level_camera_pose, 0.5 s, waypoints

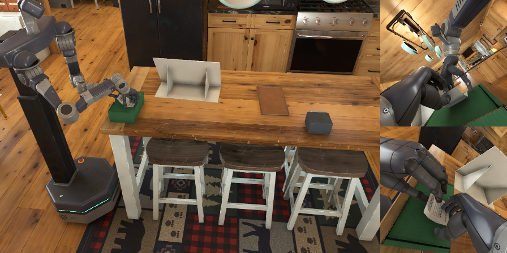R -383 1076 1579, -9 100 -4, 36 7 93, 51, tips 14 13 125, 21 80 125, 4 78 124, -13 81 122, -28 83 109. L -434 1035 1610, 83 55 -13, -54 84 8, 20, tips 15 -29 125, 21 -64 125, 4 -64 125, -13 -65 121, -28 -67 109. Base. Camera 1170, -1 62 78, 100 2 0
R404769645491600496536507593051t500500500i500500500m500500500r500500500l500500500 L391759653583555487446584508020t500500500i500500500m500500500r500500500l500500500 B500500500

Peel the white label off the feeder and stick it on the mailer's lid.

R404773644488599493536510593062m499522503r500501500l500501500 L388765653558581491420559512020
